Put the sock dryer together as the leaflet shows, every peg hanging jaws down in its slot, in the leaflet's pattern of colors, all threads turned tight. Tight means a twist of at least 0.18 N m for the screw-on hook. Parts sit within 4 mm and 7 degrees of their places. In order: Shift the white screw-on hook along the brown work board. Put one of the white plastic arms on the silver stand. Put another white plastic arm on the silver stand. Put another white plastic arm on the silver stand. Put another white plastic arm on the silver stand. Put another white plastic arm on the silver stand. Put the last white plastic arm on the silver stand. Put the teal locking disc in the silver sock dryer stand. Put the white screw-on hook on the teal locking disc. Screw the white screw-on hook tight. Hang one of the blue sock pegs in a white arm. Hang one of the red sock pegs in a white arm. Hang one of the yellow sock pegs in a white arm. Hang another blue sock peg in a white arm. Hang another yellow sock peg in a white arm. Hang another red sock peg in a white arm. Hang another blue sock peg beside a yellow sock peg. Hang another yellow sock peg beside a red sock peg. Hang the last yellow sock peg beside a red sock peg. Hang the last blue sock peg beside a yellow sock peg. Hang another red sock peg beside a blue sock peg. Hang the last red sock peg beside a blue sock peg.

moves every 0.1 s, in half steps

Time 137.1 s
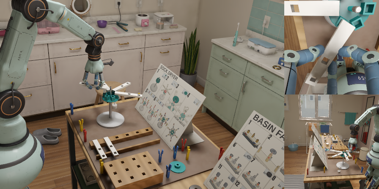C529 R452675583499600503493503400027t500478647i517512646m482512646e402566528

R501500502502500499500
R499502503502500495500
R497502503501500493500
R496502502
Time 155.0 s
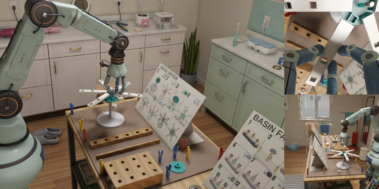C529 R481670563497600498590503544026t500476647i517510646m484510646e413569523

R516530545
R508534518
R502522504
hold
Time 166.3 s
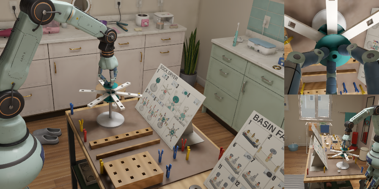C529 R471669584506600505599495491019t500487646i519510646m484508646e408569529

R500510500
R502512499
hold
R500502500
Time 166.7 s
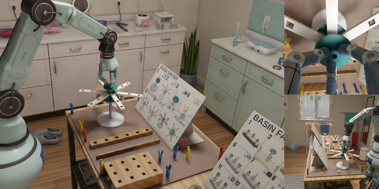C529 R471671584505600504600495492019t500487646i519510646m484508646e409569530

hold
hold
R500510500
R500520500
R500524500
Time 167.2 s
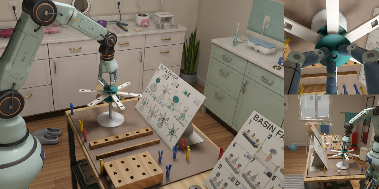C529 R471674584505600504600495492019t500487646i519510646m484508646e410569530

R500522500t500504498i492497497m507498497
R500516500t500501499i497499499m502499499
R500508500t500499500i501501500m499500500
R500504500t500497500i503502500m498501500
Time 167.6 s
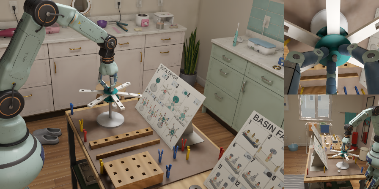C529 R471677584505600504600495492022t500485646i520511647m483509647e411570531

Rt500495500i504502500m496503500
Rt500490500i506503500m494504500
Ri502501500m496503500
Ri499499500
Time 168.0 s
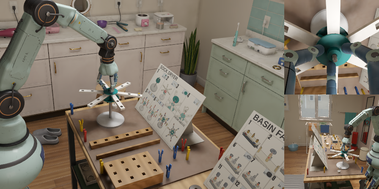C529 R471677584505600504600495492035t500476646i524514646m478512646e411570531

R500496500t500496501i499500500m498502500
R500480500
R500462504500502500500
R496452526501506502500t500499500
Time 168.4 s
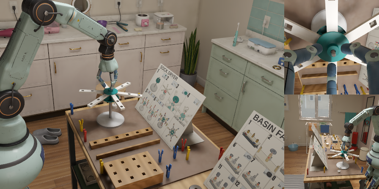C529 R471672585506600505599495490038t500473647i523513647m476514647e410569530

R497458552499512503500
R502486578499518503500
R509516597500522504500
R513544602498526505500
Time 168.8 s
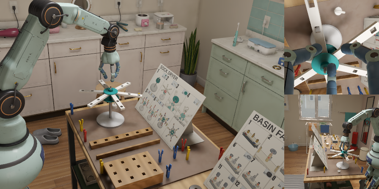C529 R471670603503600503597497476039t500473647i523513647m476514647e413574539

R515564596497528503500
R516578585499526503500
R516586570501524502500
R508588542501522502500
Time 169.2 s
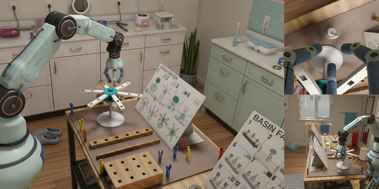C529 R474685618501600500591499460039t500473647i523514647m476514647e422591555

R502582514501518502500
R498562495501512502500
R496544486500508500500
R497522488
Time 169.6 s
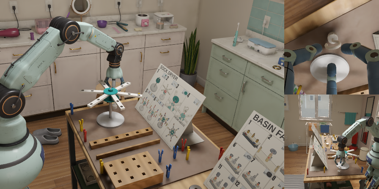C529 R474700619500600500587500450039t500473647i523514647m476514647e425597559

R498508496502502499500
hold
hold
R505520496500482500500
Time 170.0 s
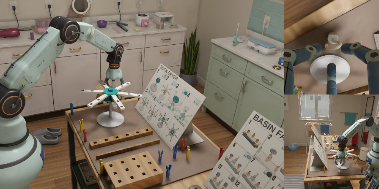C529 R474701618501600501587500451039t500473647i523514647m476514647e425596559

R508544494500466500500
R505570498500476500500
R502584499500490500500
R500576500
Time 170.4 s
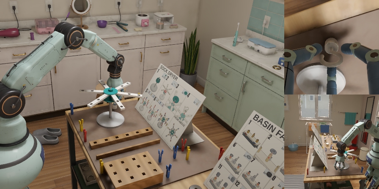C529 R475717618500600500594500465039t500473647i523514647m476514647e428603562

R500558500t500505500i496498500m504498500
R500530500
R500510500t500505500i496498500m504497500
Rt500505500i496497500m504497500
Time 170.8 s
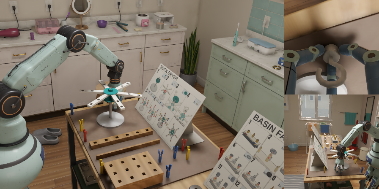C529 R475722618500600500594500465029t500478647i520512647m480511647e430607564

Rt500505500i496497500m504497500
Rt500505500i496497500m504498500
Rt500503498i497498498m503498498
Rt500507497i492495496m509495496
Rt500510495i487492493m513492493
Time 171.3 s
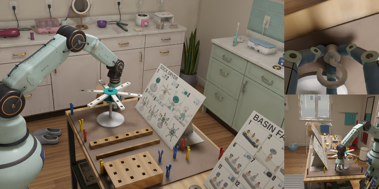C529 R475722618500600500594500465025t500480647i518510647m482511647e430607564

Rt500511495i486492493m514492493
hold
hold
R499476503
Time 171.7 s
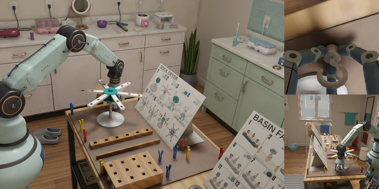C529 R475722618500600500594500465023t500481646i517510646m483510646e430607564

R498448510500498500500
R491420533500490500500
R484404553500478500500
R479400556498448501500
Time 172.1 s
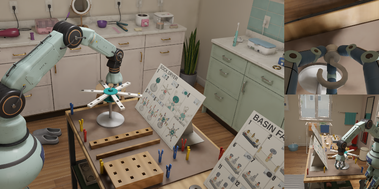C529 R473706624500600501596500473023t500481646i517510646m483510646e426602563

R474406545498420501500
R470408531500408500500
R469412518500408500500
R467416504500406500500
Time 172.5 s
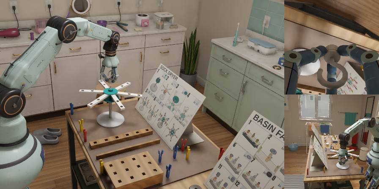C529 R467686632500600500593500537023t500481646i517510646m483510646e420596563

R469422494500408500500
R469426485500408500500
R467428480500406500500
R468430473500406500500
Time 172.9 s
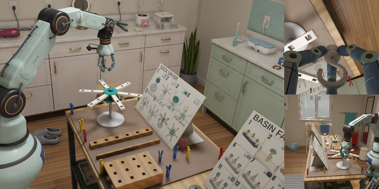C529 R461671630500600500554499584023t500481646i517510646m483510646e414586557

R470434467498408501500
R473436464498408501500
R474436461500406500500
R476438456500408500500
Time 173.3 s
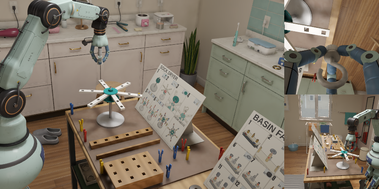C529 R454654621500600501478499597023t500481646i517510646m483510646e408577548

R478440451498408501500
R483448444497410499500
R490456439499410498500
R501472438500418500500
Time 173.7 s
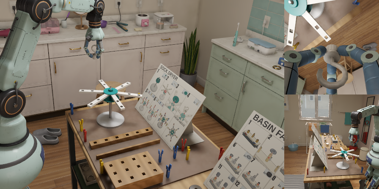C529 R450643609500600500420500560023t500481646i517510646m483510646e402569537

R514490439498426501500
R532514440498422501500
R545534438499416498500
R555552442499412498500
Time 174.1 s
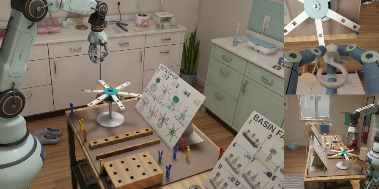C529 R456645595500600500400500504023t500481646i517510646m483510646e401566529

R562566448499414498500
R565578455499440498500
R562582463499470498500
R543568478499488498500
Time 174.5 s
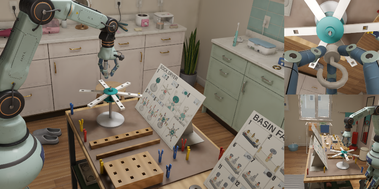C529 R469661585500600500408500460023t500481646i517510646m483510646e409569530

R521552488
R505526496
R500506500
hold
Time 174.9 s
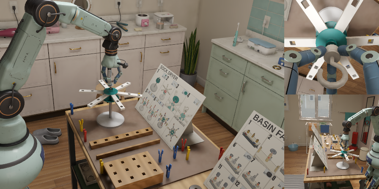C529 R472668584500600500409500458023t500481646i517510646m483510646e412571532

hold
R499504503
R499508503
R499508503
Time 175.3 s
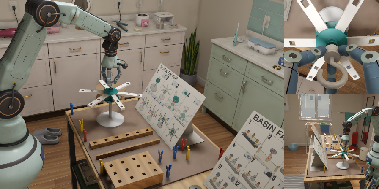C529 R472669584500600500409500458023t500481646i517510646m483510646e412571532

R501508502
R500510500
R500512500
hold
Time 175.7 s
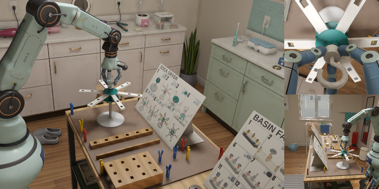C529 R472671584500600499409500458023t500481646i517510646m483510646e413572533

hold
hold
R500502500500550500500
R500506500503598501500
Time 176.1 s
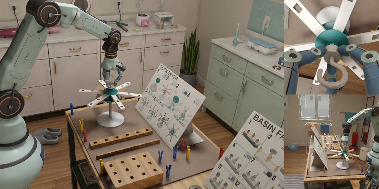C529 R472672584500600500401500483023t500481646i517510646m483510646e413572533

R502506499503614501500i486492493m512491494
R502504499500616500500
R500504500500614500500
R500504500500616500500
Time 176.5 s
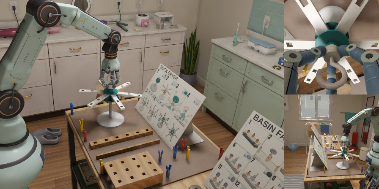C529 R472673584501600500424501565023t500481646i517510646m483510646e413572533

R502502499501618502500
R502502499501616502500
R500502500499616503500
R500502500499616503500
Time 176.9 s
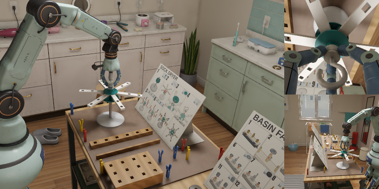C529 R472673584500600500502500600023t500481646i517510646m483510646e413572533

R500502500500616500500
R500502500500616500500
R500502500500618500500
R500502500501616502500
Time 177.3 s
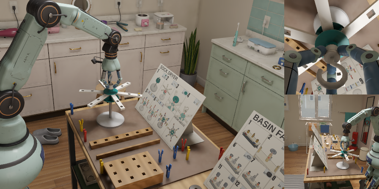C529 R472673584500600499579500562023t500481646i517510646m483510646e413572533

R500502500501614502500
R500502500500616500500
R500502500500618500500
R500502500500616500500
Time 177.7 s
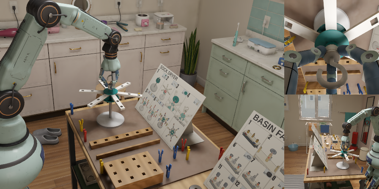C529 R472673584500600500598500479023t500481646i517510646m483510646e413572533

R500502500501616502500
R500502500501616502500
R500502500500616500500
R498502501498616501500
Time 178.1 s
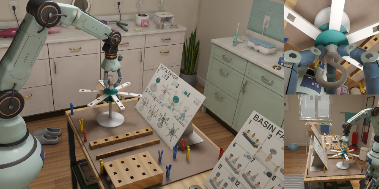C529 R472673584500600500545500411023t500481646i517510646m483510646e413572533

R500502500501616502500
R501502502500616500500t500508497i489495495m509494495
R501502502500616500500t500503499i496498499m503498499
R501502502500610500500t500499500i501501500m499501500
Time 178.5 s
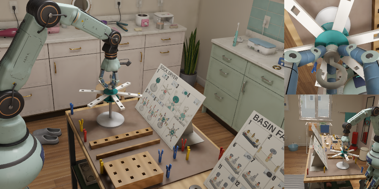C529 R472673584500600501460501408025t500480647i518510646m482510646e413572533

R500502500500566500500t500497500i503501500m497501500
R500502500500522500500t500495500i504502500m496502500
R500500500
Rt500497500
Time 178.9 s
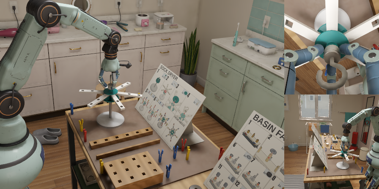C529 R472673584500600500443501418033t500475647i522512647m478512647e413572533

R500500500500492500500i501501500
R500500500500452500500t500499500
R499498498500406500500
R499498498500388500500
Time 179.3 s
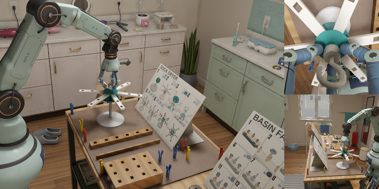C529 R472673584500600500487500401035t500474647i522512647m478513647e413572533

R499498498499384498500
R500500500499382498500
R500500500500384500500
R502500499500384500500
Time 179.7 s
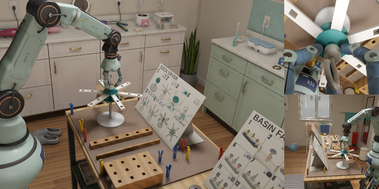C529 R472673584500600500569500428035t500474647i522513647m478513647e413572533

R502500499500384500500
R500500500500382500500
R500500500500382500500
R500500500501382497500
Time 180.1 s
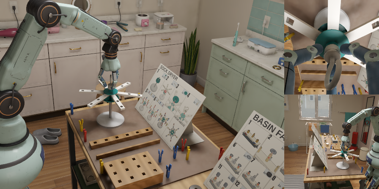C529 R472673584500600500600500508035t500474647i522513647m478513647e413572533

R500500500502382499500
R500500500500382500500
R500502500499384498500
R501500502499382498500
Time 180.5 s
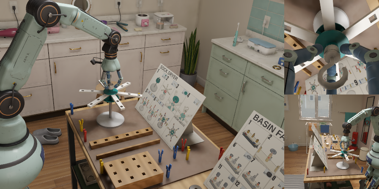C529 R472673584501600500555500583035t500474647i522513647m478513647e413571532

R500500500500382500500
R500500500500384500500
R500500500499384498500
R500500500499382498500
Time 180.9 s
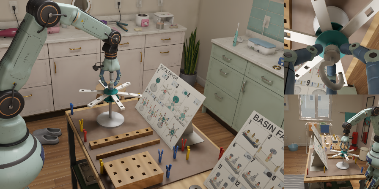C529 R472673584500600500470500595035t500474647i522513647m478513647e413572532

R500500500500382500500
R500500500500384500500
R500500500500384500500
R500500500499382498500
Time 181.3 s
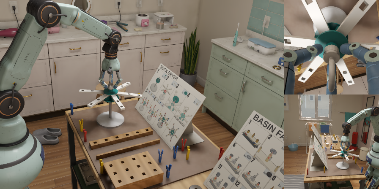C529 R472673584500600500407500536035t500474647i522513647m478513647e413572533

R500500500501384497500t500505500i496498500m504498500
R498500501502384499500
R500500500500390500500t500505500i496498500m504498500
R500500500500434500500t500501500i496498500m505497500
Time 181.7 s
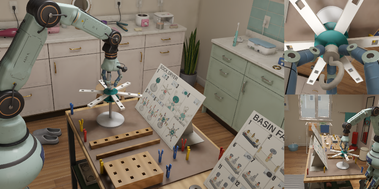C529 R472673584500600500410500457027t500479647i519511647m481511647e413572533

R500500500500478500500i496498500
Rt500503499i498498499m503499499
Rt500508497i493495496m507496496
R500500500500508500500t500510496i491494495m510495495
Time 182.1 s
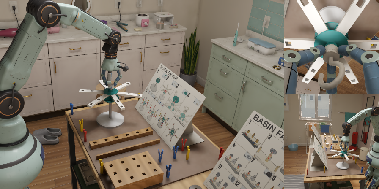C529 R472673584500600500411500454024t500479647i517510646m483510647e413572533

R500500500500550500500
R500500500500594500500
R500500500500612500500i491494495m509494495
R500500500500616500500t500509496i489493494m510492494
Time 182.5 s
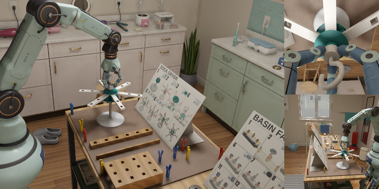C529 R472673584500600500402500521024t500480646i517510646m484510646e413572533

R499500498501616502500t500511496i488493494m511492494
R499500498501618502500t500511495i487493493m511491493
R499500498499618503500
R499500498498618501500
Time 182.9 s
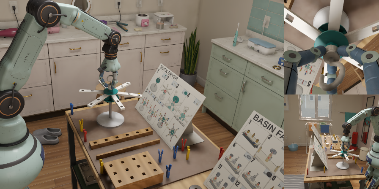C529 R472673584500600500456500590023t500481646i517510646m483510646e413572532

R500500500498618501500i488492494
R500498500501618502500
R499498498501618502500
R499500498500616500500
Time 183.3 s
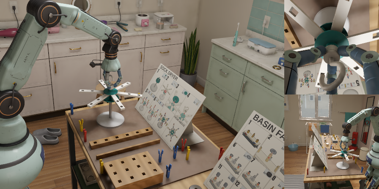C529 R472673584500600500542500591023t500481646i517510646m483511646e413572533

R499500498500618500500
R499498498500616500500
R499500498501616502500
R499500498501616502500
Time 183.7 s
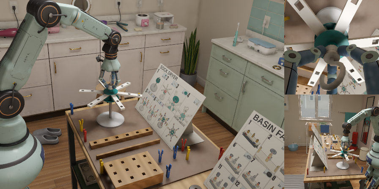C529 R472673584500600500597500524023t500481646i517510646m484511646e413572533

R499500498500618500500
R498500501498618501500
R498500501501618502500
R500500500500618500500t500510496i487491493m510490494
